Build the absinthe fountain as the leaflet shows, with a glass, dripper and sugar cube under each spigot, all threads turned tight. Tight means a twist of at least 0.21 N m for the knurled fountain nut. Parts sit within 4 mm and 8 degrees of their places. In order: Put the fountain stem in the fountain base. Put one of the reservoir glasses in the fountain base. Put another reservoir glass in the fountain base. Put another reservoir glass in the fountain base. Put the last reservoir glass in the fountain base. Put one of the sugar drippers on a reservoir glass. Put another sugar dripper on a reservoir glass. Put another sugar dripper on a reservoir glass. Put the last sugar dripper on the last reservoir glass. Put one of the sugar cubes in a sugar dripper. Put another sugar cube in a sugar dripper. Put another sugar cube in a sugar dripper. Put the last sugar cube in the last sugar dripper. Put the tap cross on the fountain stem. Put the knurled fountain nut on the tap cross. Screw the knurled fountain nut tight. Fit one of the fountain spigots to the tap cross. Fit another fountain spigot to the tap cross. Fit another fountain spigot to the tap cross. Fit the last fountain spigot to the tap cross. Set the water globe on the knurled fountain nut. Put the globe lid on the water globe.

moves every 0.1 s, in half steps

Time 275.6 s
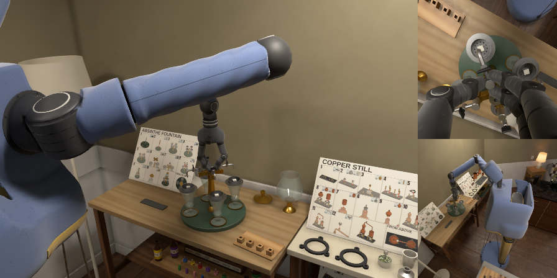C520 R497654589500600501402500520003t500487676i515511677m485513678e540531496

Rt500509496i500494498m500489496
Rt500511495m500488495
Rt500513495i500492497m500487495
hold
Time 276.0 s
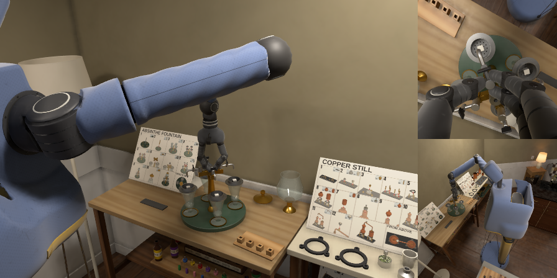C520 R497655589500600501402500520003t500487676i515510678m485513678e540532496

R498498502t500510496i500494498m500489496
R497494505t500508497i500495498m500490496
R492494501
R489496498
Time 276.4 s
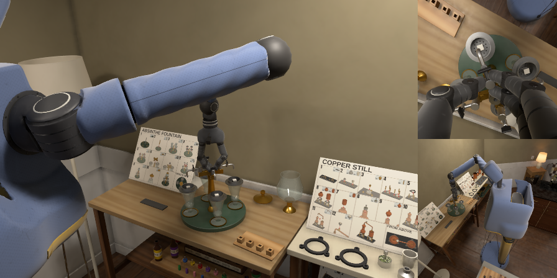C520 R496655590500600500402500520003t500487676i515511678m485514678e539532497

R491496495
R493496493
R496496490t500510496i500494498m500488495
R499498492t500511495i500493497m500487495
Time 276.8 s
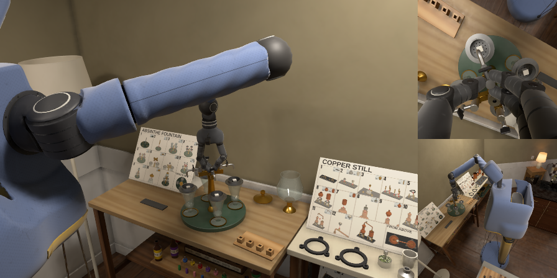C520 R496654589500600501402500520003t500487676i515510678m485513678e540532496

R501498494t500512494i500492496m500486494
R503496495i500492497
R506496497
R504498501i500493497m500487495
